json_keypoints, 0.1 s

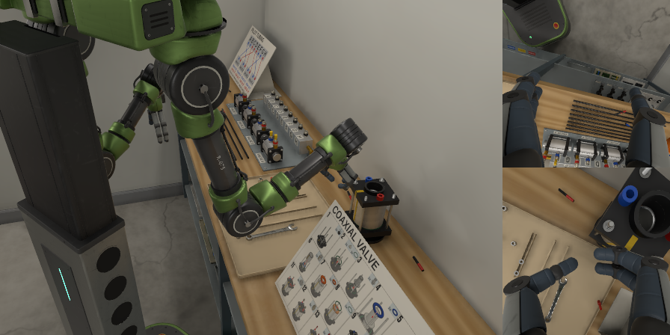R 538 -353 1029, 34 -11 -93, -9 -99 8, 21, tips 0 -20 129, 12 18 130, -12 19 131. L 414 320 1041, 0 0 -100, 42 91 0, 126, tips 0 75 145, 12 -74 147, -12 -74 147. Base. Camera -461 -785 1780, 66 51 -55, 61 -79 1
{"right": {"points": [497.1, -340.4, 1141.0, 539.7, -333.1, 1027.2, 535.9, -373.8, 1030.6], "thumb": [0.0, -19.8, 129.4], "index": [11.5, 18.1, 130.3], "middle": [-11.5, 18.5, 130.7]}, "left": {"points": [413.5, 319.9, 1160.6, 444.5, 386.1, 1040.6, 382.8, 253.7, 1040.6], "thumb": [0.0, 75.2, 145.4], "index": [11.5, -74.1, 146.5], "middle": [-11.5, -74.1, 146.5]}, "base": [0.0, 0.0, 0.000]}

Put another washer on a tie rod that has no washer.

{"right": {"points": [469.0, -325.2, 1125.4, 527.2, -322.3, 1018.6, 531.0, -362.1, 1027.4], "thumb": [0.0, -19.1, 129.3], "index": [11.5, 18.2, 130.2], "middle": [-11.5, 18.1, 130.6]}, "left": {"points": [413.5, 319.9, 1160.6, 444.6, 386.1, 1040.6, 382.9, 253.7, 1040.5]}, "base": [0.0, 0.1, 0.000]}
